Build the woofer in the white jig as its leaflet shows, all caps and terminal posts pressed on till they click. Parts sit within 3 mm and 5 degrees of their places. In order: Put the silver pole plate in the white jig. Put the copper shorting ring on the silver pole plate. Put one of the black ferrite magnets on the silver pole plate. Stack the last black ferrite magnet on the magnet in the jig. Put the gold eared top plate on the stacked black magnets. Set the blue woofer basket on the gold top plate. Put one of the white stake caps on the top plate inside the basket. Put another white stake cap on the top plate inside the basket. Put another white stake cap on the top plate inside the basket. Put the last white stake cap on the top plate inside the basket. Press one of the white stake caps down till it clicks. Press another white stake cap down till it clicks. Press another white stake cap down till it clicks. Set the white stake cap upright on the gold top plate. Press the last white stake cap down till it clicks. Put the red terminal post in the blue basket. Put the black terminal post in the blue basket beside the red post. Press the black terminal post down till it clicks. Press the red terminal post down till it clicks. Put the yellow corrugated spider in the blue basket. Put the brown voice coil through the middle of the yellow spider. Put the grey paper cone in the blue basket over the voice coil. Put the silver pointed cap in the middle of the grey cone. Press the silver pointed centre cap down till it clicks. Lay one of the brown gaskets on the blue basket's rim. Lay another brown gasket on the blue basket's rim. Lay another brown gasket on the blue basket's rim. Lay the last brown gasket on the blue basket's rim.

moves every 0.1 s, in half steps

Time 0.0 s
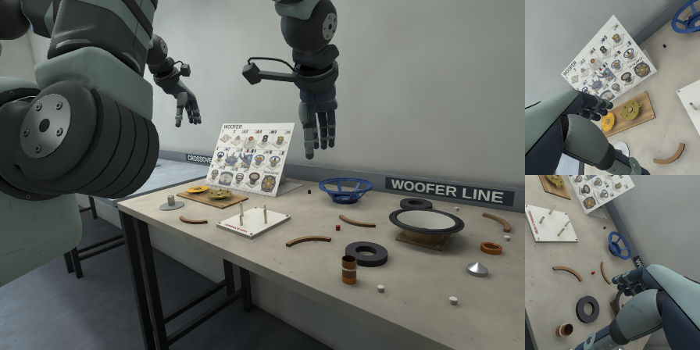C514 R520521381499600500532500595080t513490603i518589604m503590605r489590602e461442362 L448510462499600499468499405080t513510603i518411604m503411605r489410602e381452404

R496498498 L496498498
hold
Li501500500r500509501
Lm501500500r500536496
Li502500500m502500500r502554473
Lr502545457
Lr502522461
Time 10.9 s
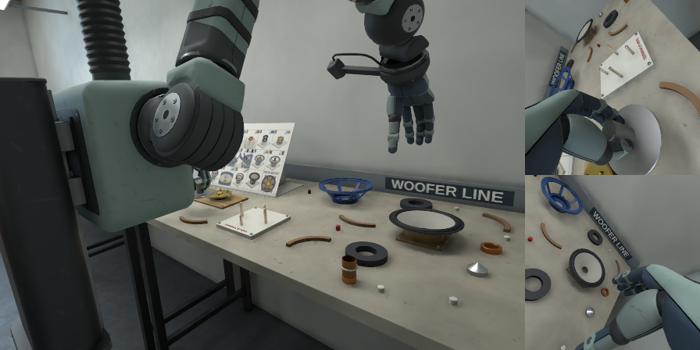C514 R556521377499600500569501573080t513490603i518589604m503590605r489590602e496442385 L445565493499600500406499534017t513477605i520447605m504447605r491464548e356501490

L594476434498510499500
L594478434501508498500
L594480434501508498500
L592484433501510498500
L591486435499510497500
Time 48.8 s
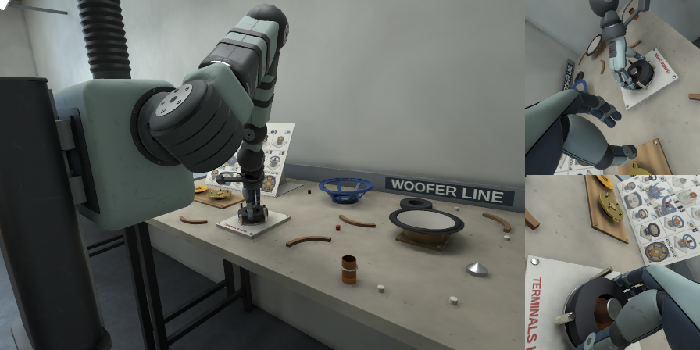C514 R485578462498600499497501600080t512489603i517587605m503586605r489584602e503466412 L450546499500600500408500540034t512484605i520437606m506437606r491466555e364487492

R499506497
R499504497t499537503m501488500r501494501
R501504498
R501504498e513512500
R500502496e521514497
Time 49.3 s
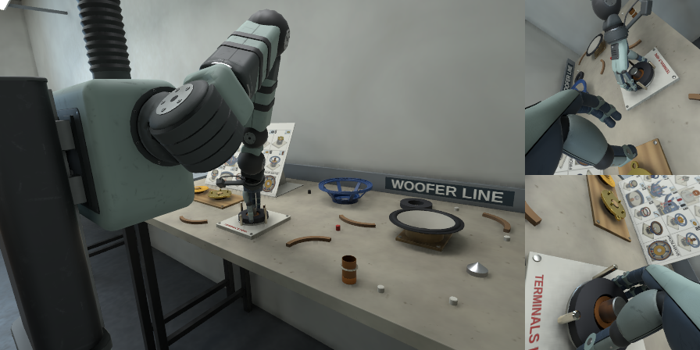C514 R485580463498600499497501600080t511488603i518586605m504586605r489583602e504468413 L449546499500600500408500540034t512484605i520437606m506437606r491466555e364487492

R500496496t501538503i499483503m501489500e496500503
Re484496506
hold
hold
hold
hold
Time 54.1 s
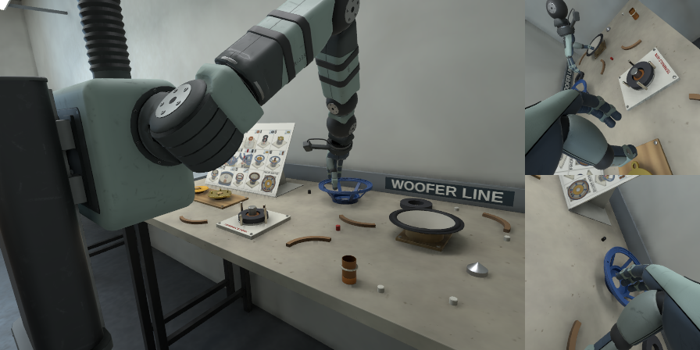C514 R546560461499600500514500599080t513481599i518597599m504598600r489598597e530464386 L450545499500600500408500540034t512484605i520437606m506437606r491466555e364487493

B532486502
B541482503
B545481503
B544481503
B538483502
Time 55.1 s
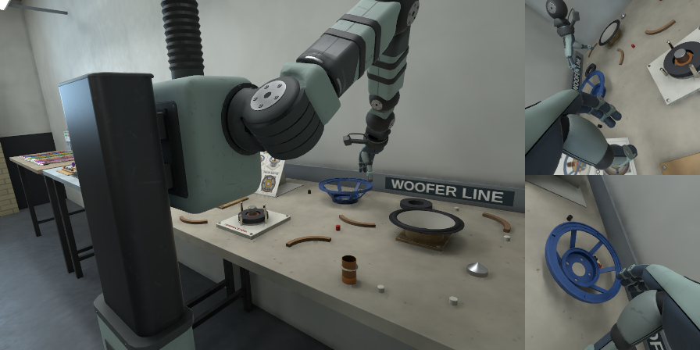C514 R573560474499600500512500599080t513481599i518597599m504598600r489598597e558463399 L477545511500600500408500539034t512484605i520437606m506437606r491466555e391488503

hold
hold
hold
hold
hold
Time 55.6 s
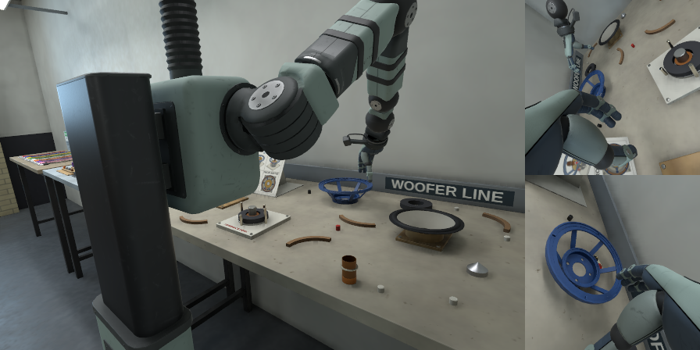C514 R573560475499600500512500599080t513481599i518597599m504598600r489598597e558464400 L477546512500600500408500539034t512484605i520437606m506437606r491466555e391487504

hold
hold
R521498497500502500500
R546500497500504500500
R563510497500504500500
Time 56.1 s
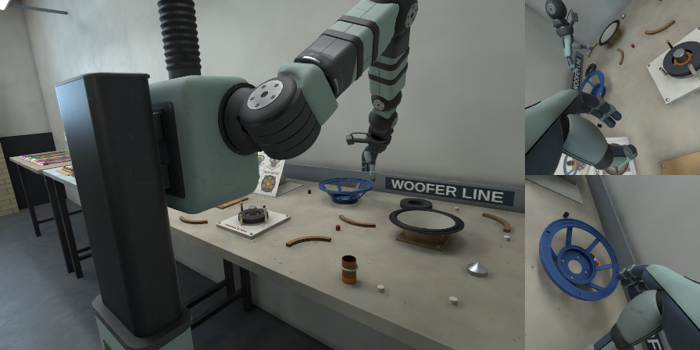C514 R577560475499600500514500599080t513481599i518597599m504598600r489598597e559465399 L477546512500600500408500539034t512484605i520437606m506437606r491466555e391487504

R573522495500504500500
R580532496501506498500
R584536496501508498500
R581540497501508498500
R577538497501506498500
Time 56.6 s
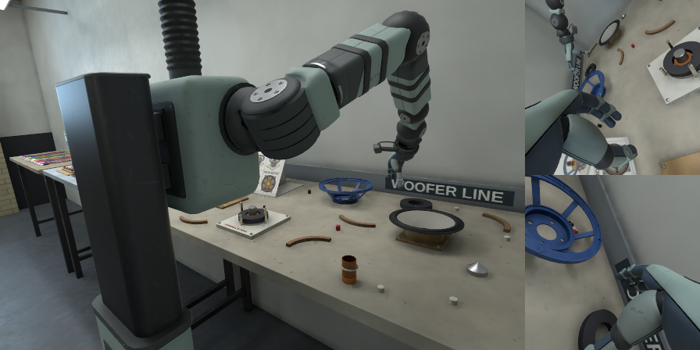C514 R598568475500600500519500598080t513481599i518597599m504598600r489598597e566477401 L477546512500600500408500539034t512484605i520437606m506437606r491466555e391487504

R566536496500504500500
R553532496500504500500
R538530498
R526524497501502498500
R512514497
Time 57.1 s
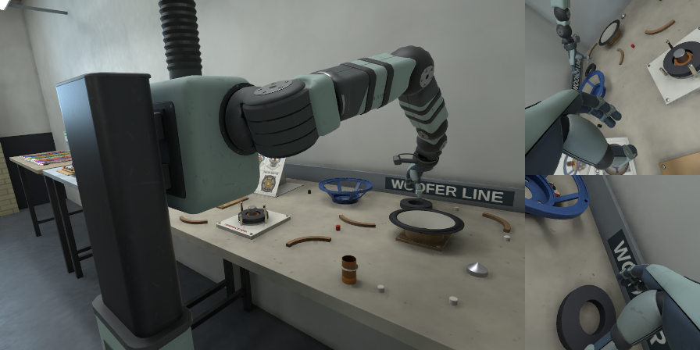C514 R611577475500600500522500598080t513481599i518597599m504598600r489598597e569491404 L477546512500600500408500539034t512484605i520437606m506437606r491466555e391487503

hold
hold
hold
hold
R497516501
R496534503500502500500
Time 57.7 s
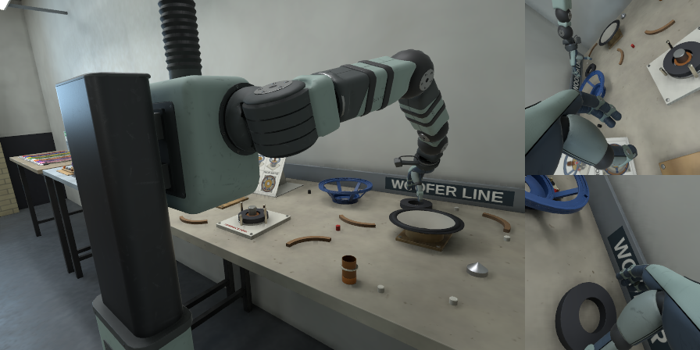C514 R612579475500600500522500597080t513481599i518597599m504598600r489598597e569492404 L477546511500600500408500539034t512484605i520437606m506437606r491466555e391487503

R497538501
R499530497
R499516497
hold
R499498497
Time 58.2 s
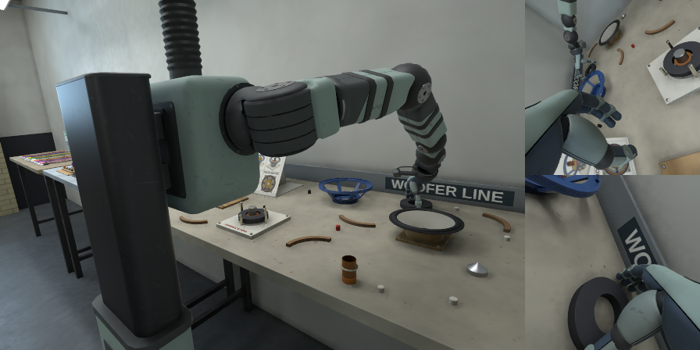C514 R612586476500600500523500597080t513481599i518597599m504598600r489598597e570498406 L477546511500600500408500539034t512484605i520437606m506437606r491466555e391487503

hold
hold
R500498496
R498496495500498500500t500503501m500498501r500499501
Rt500506503i500497503m500495503r500496503
hold
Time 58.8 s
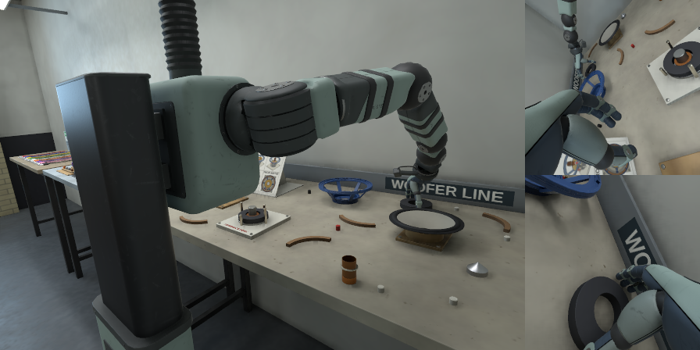C514 R612585475500600500522500597080t513484601i518597600m504595602r489596599e570497405 L477546512500600500408500539034t512484605i520437606m506437606r491466555e391487504

Ri500495503m500495503r500495503
Rt500504502i500492503m500495502r500494502
Rt500506502i500491503m500495502r500494502
Rt500501500i500495502m499495501r500495501
Rm499496501r500496500
Ri500503499m500495500r500495500
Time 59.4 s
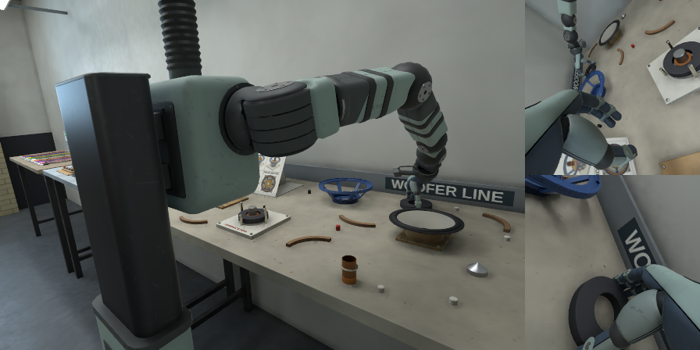C514 R612585475500600500522500597080t513487602i518588604m503588605r489586602e570497405 L477546512500600500408500539034t512484605i520437606m506437606r491466555e391487503

Rt500507502i500499500m500498500r500497500
Rt500522504i499491502m500495500
Rt501535503i499483503m500491501
R499496497t501536502i499483503m500489501r500494501
R499486497t501541501i499476503m501482500r501493501
R496472498t501540501m501481500
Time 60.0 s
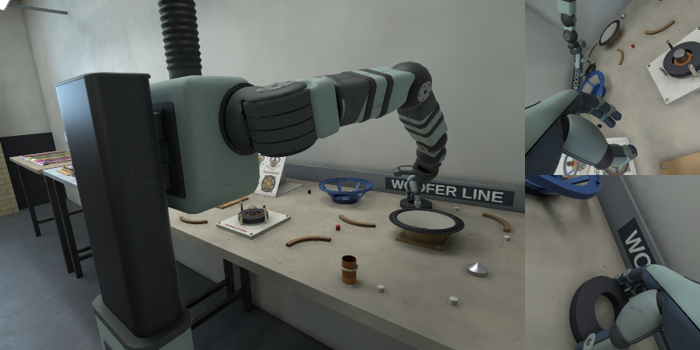C514 R611585475500600499522501598080t513492604i518587605m503588605r489585602e570497405 L477546512500600500408500539034t512484605i520437606m506437606r491466555e391487503

R487458494503494499500
R472452489503484499500i499478503m501483500
R457452484500476500500
R447458481500472500500
R442466479500468500500
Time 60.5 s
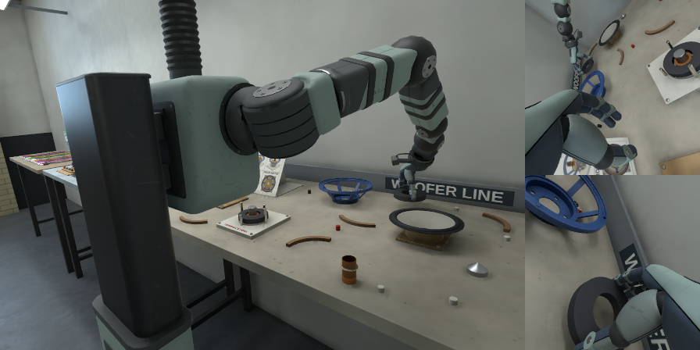C514 R604574473500600500507500600080t513490603i518585605m503586605r489584602e569485401 L477546511500600500408500539034t512484605i520437606m506437606r491466555e391487503

R437470479500464500500
R433472477500462500500
R433474477500462500500
R433478477500462500500t499542501i499479502
R433480477499464502500e493478492
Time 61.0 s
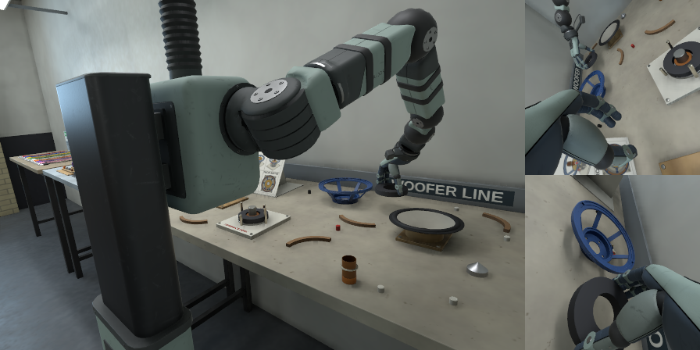C514 R587568467500600501474499596080t513490603i518585605m503586605r489584602e566475398 L477546511500600500408500539034t512484605i520437606m506437606r491466555e391487503

R434482475497464501500e492478494
R433482477500462500500
R433484477500462500500
R433486477500464500500
R435486478500464500500
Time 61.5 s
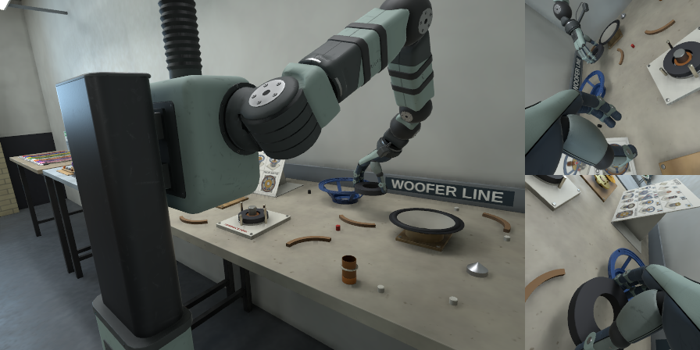C514 R570565461500600500443500582080t513490603i518585605m503586605r489584602e563468397 L477546512500600500408500539034t512484605i520437606m506437606r491466555e391487504

R440490478500466500500
R448494479499470502500
R455496483500474500500
R464500487500480500500
R474504490500486500500
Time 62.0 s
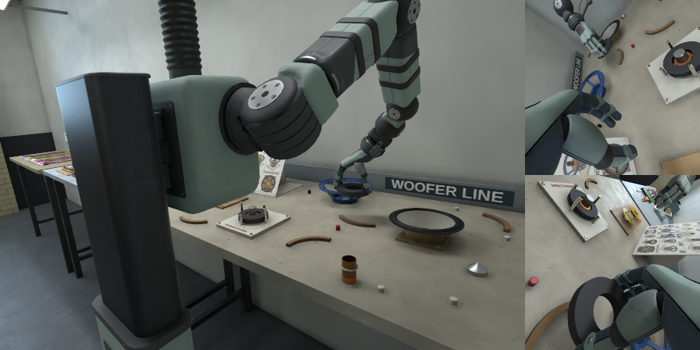C514 R557564457500600500424500565080t513490603i518585605m503586605r489584602e559464399 L477546512500600500408500539034t512484605i520437606m506437606r491466555e391487504

R484504492
R494500495500498500500
hold
hold
B499503500
B496513500
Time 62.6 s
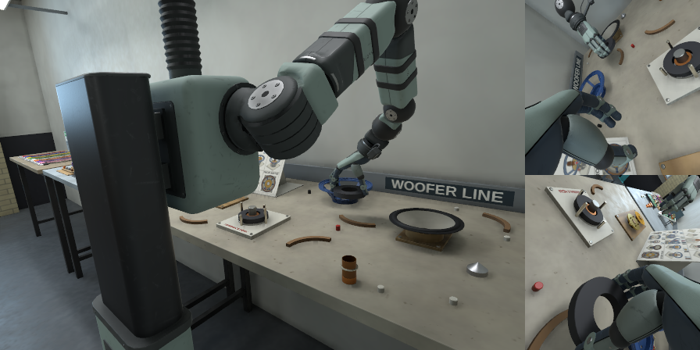C514 R555565456500600500422500563080t513490603i518585605m503586605r489584602e558464400 L477546512500600500408500539034t512484605i520437606m506437606r491466555e391487504

B492527499
B489541499
B487549500
B486553500
B486551499
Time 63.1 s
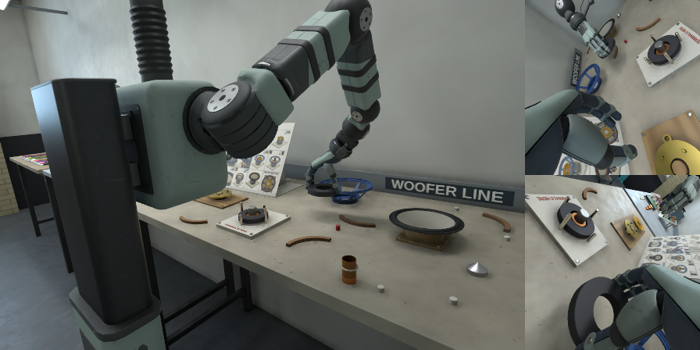C514 R535564466500600500422500563080t512490603i518585605m503586605r489584602e539464410 L457546522500600500408500539034t512484605i520437606m506437606r491466555e372487514

B487545499
B490534499
B494520500
hold
hold
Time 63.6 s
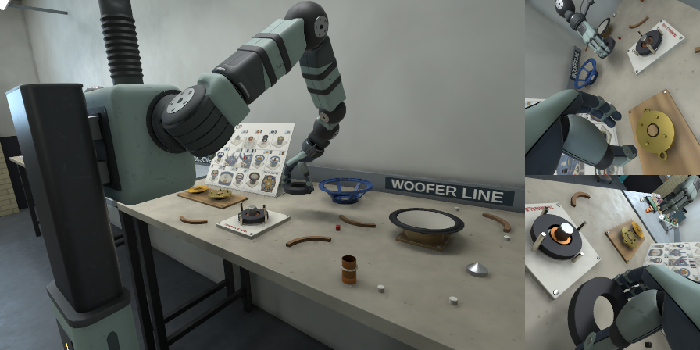C514 R521564473500600500422500563080t512490603i518585605m503586605r489584602e525465417 L443546529500600500408500539034t512484605i520437606m506437606r491466555e358487521

hold
hold
hold
hold
hold
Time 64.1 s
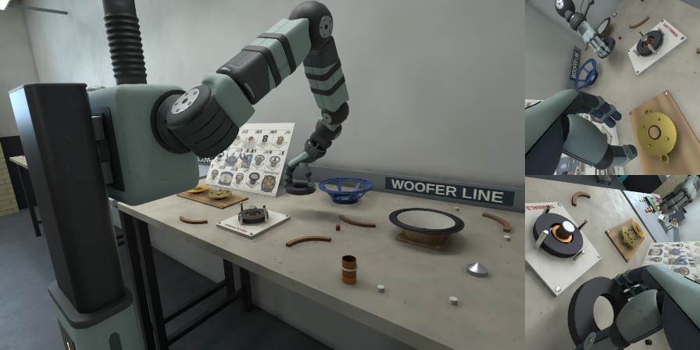C514 R522565473500600500422500563080t512490603i518585605m503586605r489584602e525464417 L444546529500600500408500539034t512484605i520437606m506437606r491466555e358487521

hold
hold
R486488491500492500500i499481503r500494501
R468480487500482500500
R452482484500474500500
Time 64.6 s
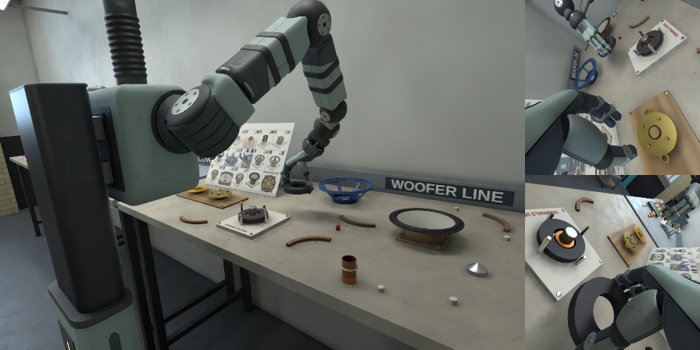C514 R519563472499600500419500558080t512490603i518586605m503586605r489583602e524463417 L445546529500600500408500539034t512484605i520437606m506437606r491466555e358487521

R444490482500470500500
R441496480500468500500
R437498479500466500500
R435502478500464500500
R435504478500464500500
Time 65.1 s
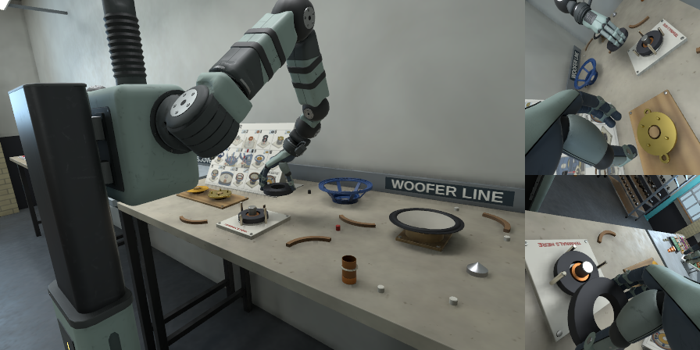C514 R504563467500600500405500532080t512490603i518586605m503586605r489583602e517459422 L444546529500600500408500539034t512484605i520437606m506437606r491466555e358487521

R437504479500464500500
R442506479500466500500
R449508482500470500500
R457510484500476500500
R465512485500482500500
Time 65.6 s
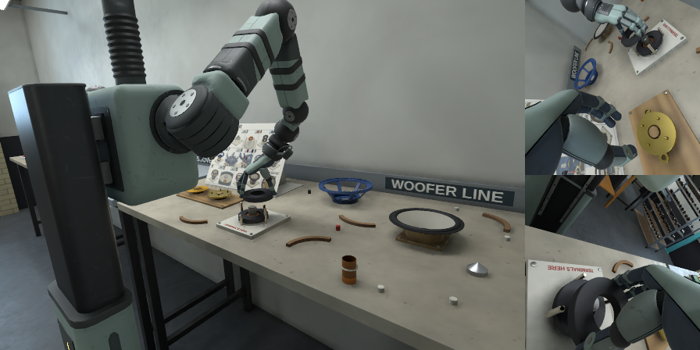C514 R489565462500600499400500504080t512490603i518586605m503586605r489583602e509458429 L444546529500600500408500539034t512484605i520437606m506437606r491466555e358487521

R474512490500486500500
R486508493502492501500
hold
R500498496500500500500
hold
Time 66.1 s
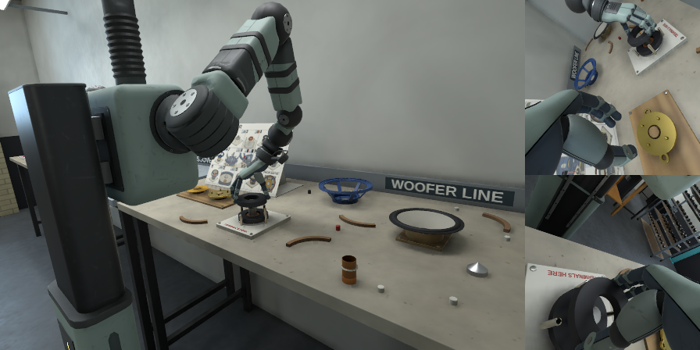C514 R486567461500600500400500497080t512490603i518586605m503586605r489583602e507459432 L444546529500600500408500539034t512484605i520437606m506437606r491466555e358487521

hold
R501504498498500499500
R501510498496500500500
hold
hold
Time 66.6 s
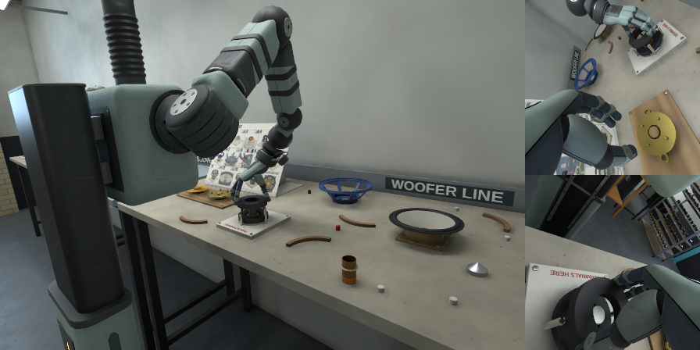C514 R486569461500600497400500497080t512490603i518586605m503586605r489583602e507461433 L444546529500600500408500539034t512484605i520437606m506437606r491466555e358487521

hold
hold
R500498496
R501500498501500498500
R501502498
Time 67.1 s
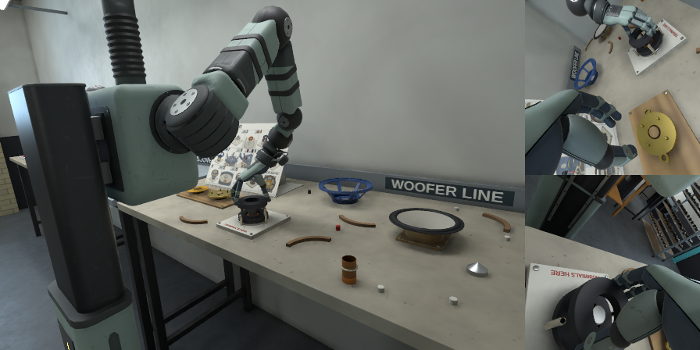C514 R486569461500600497400500497080t512490603i518586605m503586605r489583602e507461433 L444546529500600500408500539034t512484605i520437606m506437606r491466555e358487521

R499504497
R500506496
R500506496t500541501i498481502m501483500r501494501
R501506498
R501506498
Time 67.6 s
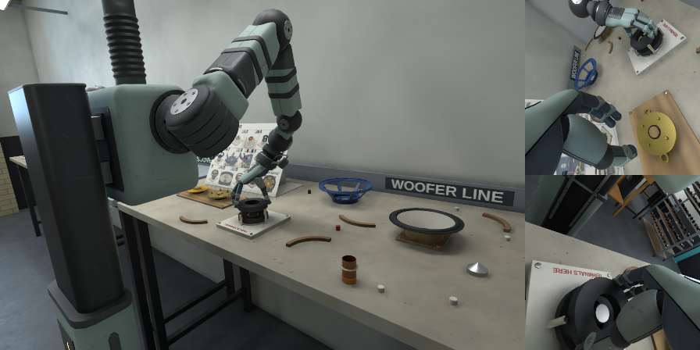C514 R486571461500600497400500497080t513490603i518585605m503586605r489583603e507462434 L444546529500600500408500539034t512484605i520437606m506437606r491466555e358487521

R499508497
R499508497
R499508497
R502508496
R502506496
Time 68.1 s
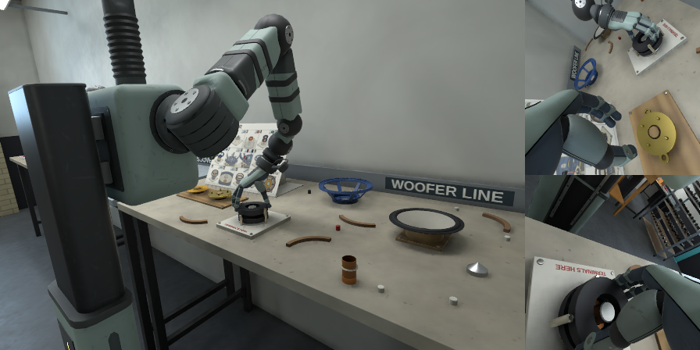C514 R486574461500600497400500497080t513490603i517585605m503586605r489583603e508464436 L444546529500600500408500539034t512484605i520437606m506437606r491466555e358487521

R499506497
R499506497
R499504497
R499502497
R499502497
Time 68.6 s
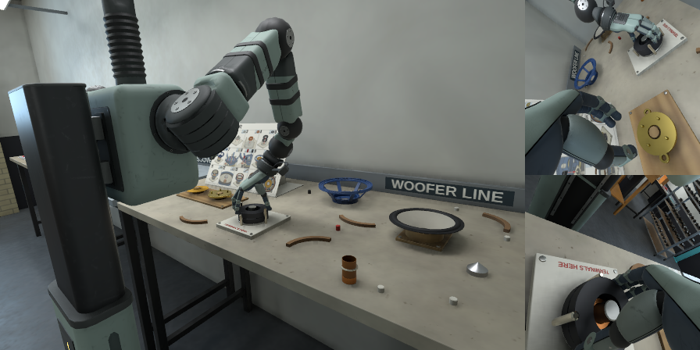C514 R486576461501600497400500497080t513490603i517585605m503586605r489583603e508466437 L444546529500600500408500539034t512484605i520437606m506437606r491466555e358487521

R499502497
R501496498
hold
hold
R500498496
hold
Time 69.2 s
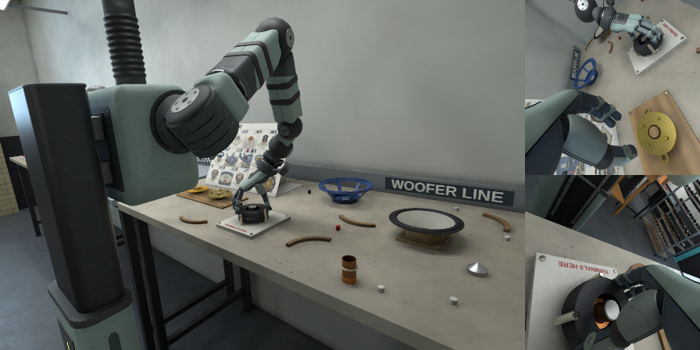C514 R486576461501600497400501497080t512490603i517585605m503586605r489583603e508466437 L444546529500600500408500539034t512484605i520437606m506437606r491466555e358487521

hold
Lt500501500i500498500
Lt500512501i500485499m500492500r500501505
Lt499530497i500468494m499479498r499494524
Lt500540488i498459486m498465492r498460541
Rt499541501r501495501 Lt499535484i498468485m498461486r496435532
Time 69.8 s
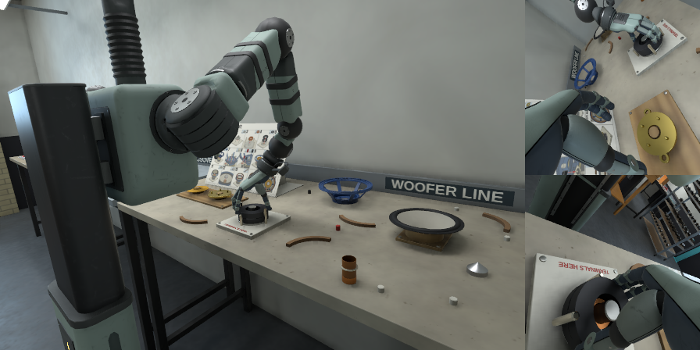C514 R486576461501600497400501497080t513490603i517585605m503586605r489583603e508465437 L444546529500600500408500539080t512510603i519408601m505418604r490460580e358487521

Li498482489r497435512
Lt501509492m499485491r501460494
Li500497498r502483493
Lr502490494
R499500497t499520504i499491502m501491501r501497500 L502500496500504500500t500498503i500503503m500505504r501502503
